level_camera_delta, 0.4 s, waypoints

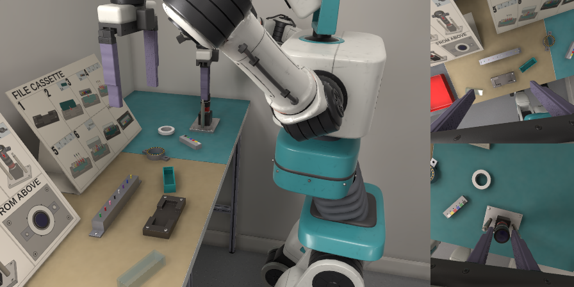R -28 422 1244, 0 100 0, 10 0 99, 41. L -158 235 713, 0 100 0, 35 0 94, 128. Base. Camera 1404, 1 44 90, 100 -2 0

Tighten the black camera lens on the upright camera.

R500500500500471500459 L500500500 B500500500
